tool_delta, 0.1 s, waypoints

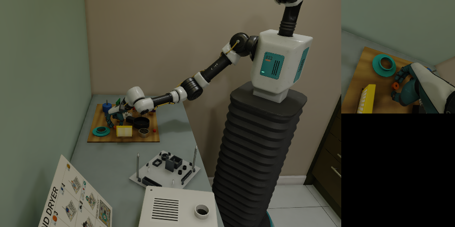R -230 737 1167, -1 100 0, -94 -1 34, 30, tips 15 24 124, 23 70 125, 6 70 125, -10 40 66, -21 39 59. Base. Camera 761, 4 48 88, 100 -8 0

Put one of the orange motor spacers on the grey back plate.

R500500500501500500490t500505500i500496500m500495500r500500499l501500499 B500500500
